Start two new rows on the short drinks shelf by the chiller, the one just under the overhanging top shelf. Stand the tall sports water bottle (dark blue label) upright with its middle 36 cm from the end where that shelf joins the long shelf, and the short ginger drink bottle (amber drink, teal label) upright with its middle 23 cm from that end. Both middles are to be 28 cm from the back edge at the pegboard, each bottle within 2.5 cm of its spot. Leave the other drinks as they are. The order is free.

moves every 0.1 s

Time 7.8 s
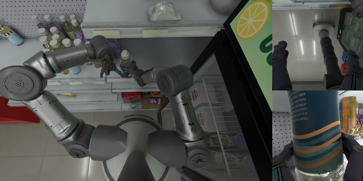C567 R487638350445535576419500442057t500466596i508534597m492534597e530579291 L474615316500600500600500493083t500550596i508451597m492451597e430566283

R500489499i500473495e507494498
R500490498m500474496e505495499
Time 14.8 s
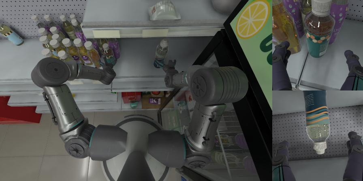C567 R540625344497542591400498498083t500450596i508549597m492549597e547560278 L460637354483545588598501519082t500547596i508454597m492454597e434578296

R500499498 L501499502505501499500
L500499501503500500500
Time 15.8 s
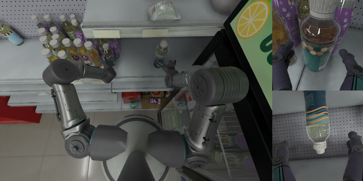C567 R540625344497542591400498498083t500450596i508549597m492549597e547559278 L458643364482535592598500519066t500538598i508460598m492460598e436586301

L496509521i500497499m500497499
L497507518501501500500
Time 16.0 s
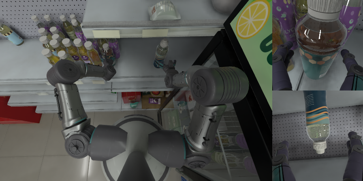C567 R540625344497542591400498498083t500450596i508549597m492549597e546559278 L457645369483535592598500519074t500543597i508458597m492458597e437589302

L498505514t500503499
L498503510500500500500
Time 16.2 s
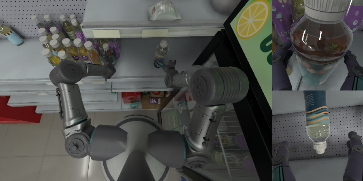C567 R540625344497542591400498498083t500450596i508549597m492549597e547559278 L457646372483534593598500518076t500544597i508457597m492457597e438591303

L499501505
hold
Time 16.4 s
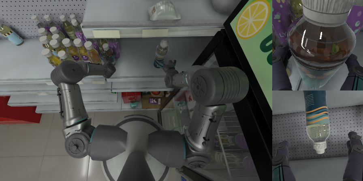C567 R540625344497542591400498498083t500450596i508549597m492549597e547559278 L457646373483534592598500518076t500544596i508457597m492457597e438592304

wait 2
Lt500496500i500503500m500503500
Lt500495500i500504500m500504500
Li500504500m500504500
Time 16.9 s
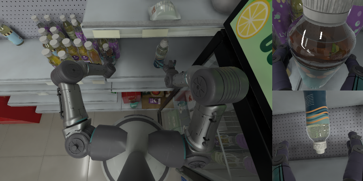C567 R540625344497542591400498498083t500450596i508549597m492549597e547559278 L457646373483534592598500518069t500540596i508460597m492460597e438592304

Lt500497500i500504500m500504500
Li500504500m500504500
Lt500498500i500504500m500504500
Lt500498500i500504500m500504500
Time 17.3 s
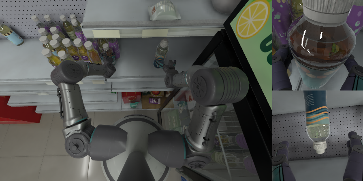C567 R540625344497542591400498498083t500450596i508549597m492549597e547559278 L457646373483534592598500518062t500538596i508465597m492465597e438592304

Lt500497500i500504500m500504500
Li500504500m500504500
Lt500501500i500504500m500504500
Lt500495500
Lt500481499i500513500m500513500
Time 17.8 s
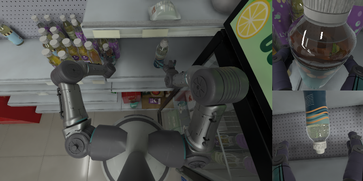C567 R540625344497542591400498498083t500450596i508549597m492549597e547559278 L457646373483534592598500518060t500538596i508466597m492467597e438592304

Lt500469494i500522497m500522497
Lt500467493i500525496m500525496
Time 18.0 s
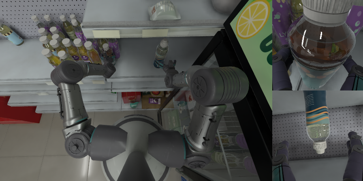C567 R540625344497542591400498498083t500450596i508549597m492549597e546559277 L457646373483534592598500518056t500535596i508467597m492467597e438592304

L500498500t500467491i500527494m500527494
L500494500
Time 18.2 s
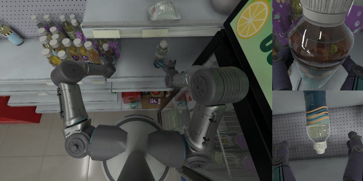C567 R540625344497542591400498498083t500450596i508549597m492549597e547559277 L457646373483534592598500518054t500533596i508468597m492468597e438592304

L500490500i500527494m500527494
L500489499
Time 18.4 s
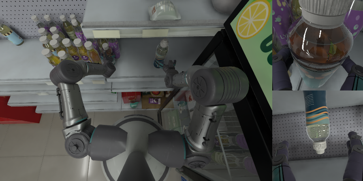C567 R540625344497542591400498498083t500450596i508549597m492549597e547559277 L457644373483534592598500518053t500532596i508468597m492468597e438590303

L500490498
hold
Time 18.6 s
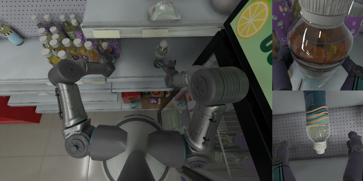C567 R540625344497542591400498498083t500450596i508549597m492549597e547559277 L457642373483534592598500518053t500532596i508468597m492468597e438589302

hold
hold
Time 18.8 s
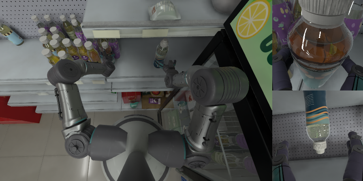C567 R540625344497542591400498498083t500450596i508549597m492549597e547559277 L457642373483534592598500518053t500532596i508468597m492468597e438589302

L505499495
L510498491
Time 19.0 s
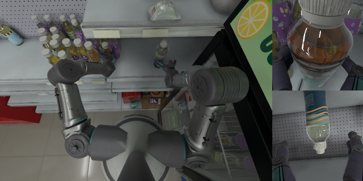C567 R540625344497542591400498498083t500450596i508549597m492549597e547559277 L457642372483534592598500518053t500532596i508468597m492468597e438589302

L518498488500502500500
L527498488500504500500
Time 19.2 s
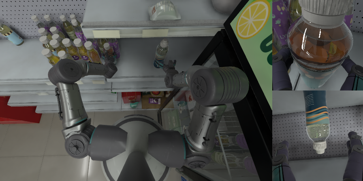C567 R540625344497542591400498498083t500450596i508549597m492549597e547559277 L461642370484534593599500517053t500532596i508468597m492468597e439588303

L536498492500506500500
L541499497500507500500
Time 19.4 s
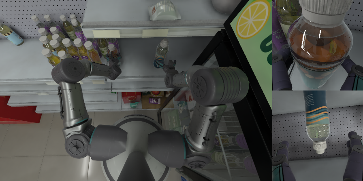C567 R540625344497542591400498498083t500450596i508549597m492549597e547559277 L469642368488534593599500513053t500532596i508468597m492468597e443587303

L543499499500509500500
L544498500500510500500
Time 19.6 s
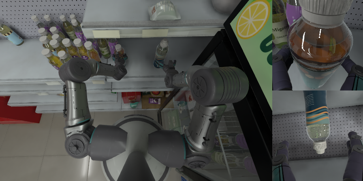C567 R540625344497542591400498498083t500450596i508549597m492549597e546559277 L479642368494534594600500506053t500532596i508468597m492468597e448588305

L544498501500509500500
L543498501500509500500
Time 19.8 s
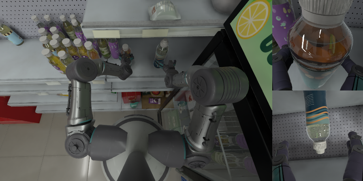C567 R540625344497542591400498498083t500450596i508549597m492549597e547559277 L489642368501534594600500499053t500532596i508468597m492468597e454589305

L542498501500509500500
L538500500500508500500
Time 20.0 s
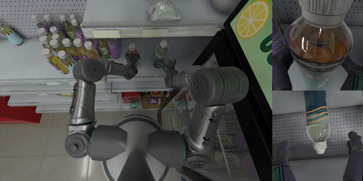C567 R540625344497542591400498498083t500450596i508549597m492549597e546559277 L498642369507535594600500492053t500532596i508468597m492468597e459590306

L528503500500506500500
L518507500500504500500
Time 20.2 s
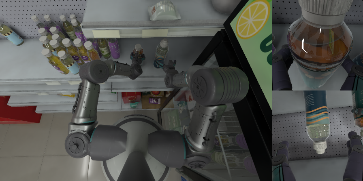C567 R540625344497542591400498498083t500450596i508549597m492549597e546559277 L505642369512535593599500487053t500532596i508468597m492468597e463592306

L509508499
L502508499
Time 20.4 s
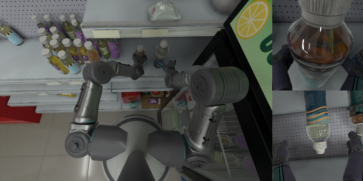C567 R540625344497542591400498498083t500450596i508549597m492549597e546559277 L507645369513535593599500486053t500532596i508468597m492468597e465594306

hold
L500500499
